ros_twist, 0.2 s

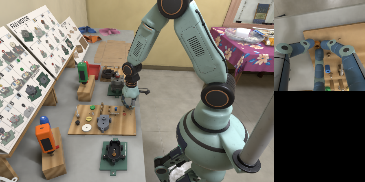R 312 -187 23, -1 0 -100, 63 78 0, 12, tips 0 -19 147, 10 6 147, -9 5 147. Base. Camera 357 527 671, -9 -80 -60, -100 5 8

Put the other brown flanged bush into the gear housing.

twist: {linear: {x: 0.010, y: 0.029, z: 0.125}, angular: {x: 0.00, y: 0.00, z: 0.21}}
gripper: {position: 0.008}
thumb: {thumb_x: 0.000, thumb_y: 0.000, thumb_z: 0.000}
index: {index_x: 0.000, index_y: 0.000, index_z: 0.000}
middle: {middle_x: 0.000, middle_y: 0.000, middle_z: 0.000}
cmd_vel: {linear: {x: 0.000, y: 0.000}, angular: {z: 0.00}}
